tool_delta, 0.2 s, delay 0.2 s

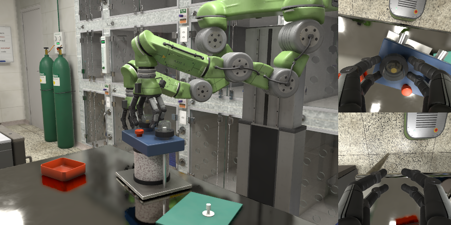R -154 328 1317, 0 100 0, 68 0 -73, 28, tips 18 -22 147, 18 21 146, -18 21 146, -18 -21 146. L -71 228 1020, 1 100 0, 77 0 -64, 54, tips 19 35 147, 18 -35 146, -18 -34 146, -18 35 146. Base. Camera 1315, 0 19 98, 100 0 0

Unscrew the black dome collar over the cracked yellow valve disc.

R500500500500500500501t500500500i500500500m500500500r500500500 L500500500500500605500t500500500i500500500m500500500r500500500 B500500500
